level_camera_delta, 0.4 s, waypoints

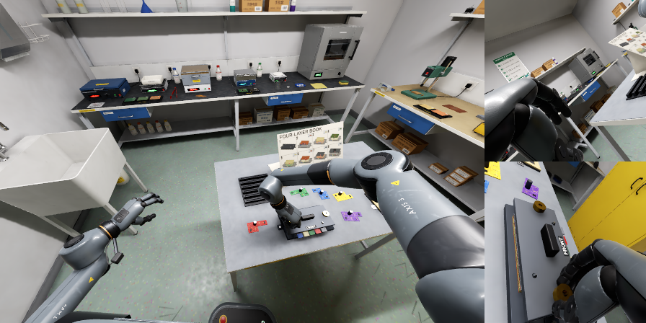R 205 697 327, 1 100 0, 88 -1 -48, 18, tips 16 29 123, 25 64 125, 6 63 124, -13 40 61. L -342 579 323, 30 77 57, -35 64 -68, 46, tips 17 -15 123, 26 -78 125, 6 -78 125, -13 -40 67. Base. Head 3 45. Camera 750, 0 70 71, 100 0 0

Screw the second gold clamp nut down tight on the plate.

R500500497500602501484t505533486i499482494m500485494r500501496 L501500500500500500501t500500500i500500500m500500500r500499500 B500500500 E499500
